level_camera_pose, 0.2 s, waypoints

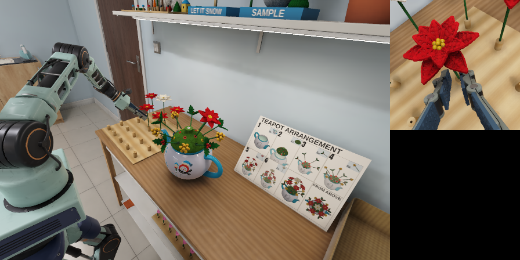R -299 549 1008, 67 72 16, 22 1 -97, 17. Base. Camera 666, 2 53 84, 100 -4 0
R425637502567572516522501403017 B500500500

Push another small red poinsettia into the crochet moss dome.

R426639502567573516522500403017
